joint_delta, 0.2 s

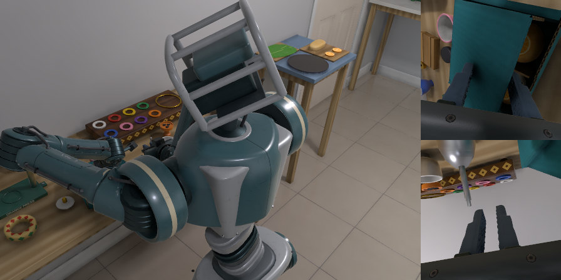R joints 100 7 -135 122 -155 99 141, 462 -80 142, 91 -15 -38, 15 99 -3, 16. L joints 101 27 -126 113 45 -55 6, 494 81 98, 56 -11 -82, -80 17 -57, 47. Torso joints 412. Base. Camera -449 540 980, 57 -57 -59, -69 -72 4

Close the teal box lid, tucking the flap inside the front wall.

R500500500499500499499500 L504496499490534507478505 B500500500
